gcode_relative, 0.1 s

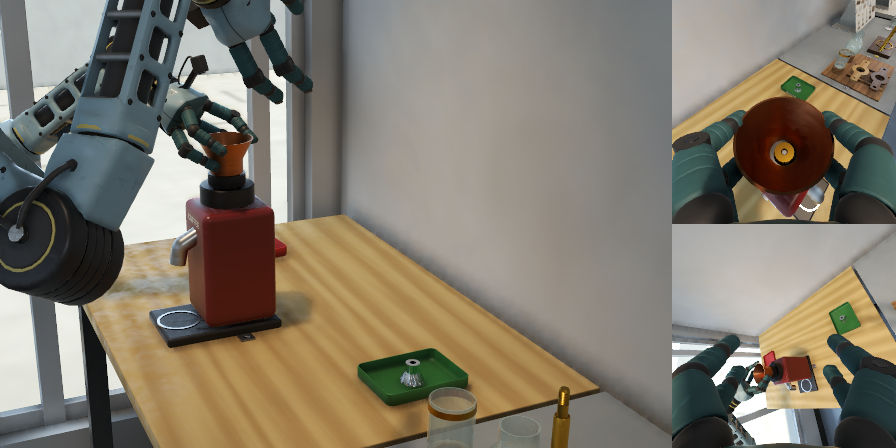R 450 -342 485, 75 32 -58, -28 -63 -72, 87, tips 19 -52 131, 19 51 131, -19 51 131, -19 -51 131. L 544 -15 282, 41 -71 -57, -86 -51 0, 70, tips 19 43 131, 19 -43 131, -19 -31 131, -19 29 131. Base. Camera -90 -1253 642, 53 78 -33, 83 -56 1

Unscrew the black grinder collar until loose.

T1 G91 G1 X6.8 Y15.3 Z-2.6 A3.9 B5.2 C-4.7 S87.4
T2 G91 G1 X-0.1 Y0.1 Z6.2 A0.0 B0.0 C0.0 S55.0
